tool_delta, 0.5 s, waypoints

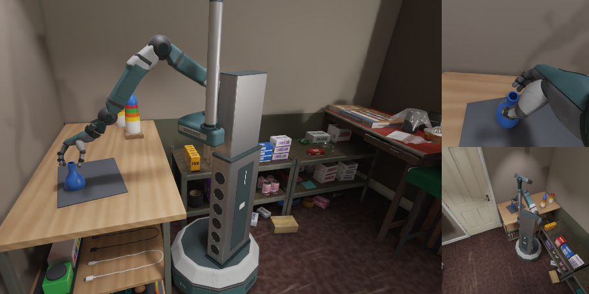R -571 488 880, -4 87 -50, -100 0 9, 54, tips 15 13 124, 21 82 126, 4 81 125. Base. Camera 1403, 2 40 92, 100 -6 0

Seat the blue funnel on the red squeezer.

R497499504499501501488t500506500i500492500m500494500 B500500500
